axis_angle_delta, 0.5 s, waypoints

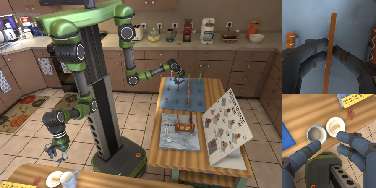R 231 -547 158, -28 -35 -90, -93 -12 34, 23, tips 0 -21 145, 12 20 147, -12 20 147. L 329 573 79, -21 28 -94, 89 45 -6, 3, tips 0 12 145, 12 -8 146, -12 -8 146. Base. Camera 973 -686 942, -54 61 -57, 78 63 -6

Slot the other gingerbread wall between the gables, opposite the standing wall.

right position: 0.0 0.0 0.0; gripper: 2.4; thumb: 0.0 0.0 0.0; index: 0.0 0.0 0.0; middle: 0.0 0.0 0.0
left position: 9.7 -14.0 8.4; rotation: 0.00 0.01 -1.00 32.8; gripper: 0.0; thumb: 0.0 -0.7 -0.2; index: 0.0 0.5 -0.2; middle: 0.0 0.5 -0.2
base: 0.0 0.0 0.0
